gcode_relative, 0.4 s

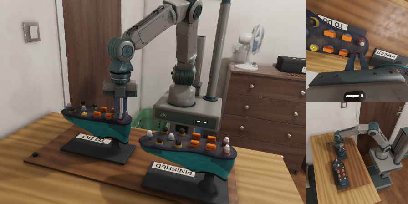R 564 -127 1012, 0 1 -100, -42 91 1, 16. Base. Camera 1203 183 1334, -89 -27 -36, -31 95 6

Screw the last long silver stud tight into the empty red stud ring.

G91 G1 X0.4 Y0.1 Z-0.4 A0.0 B0.0 C37.2 S31.2
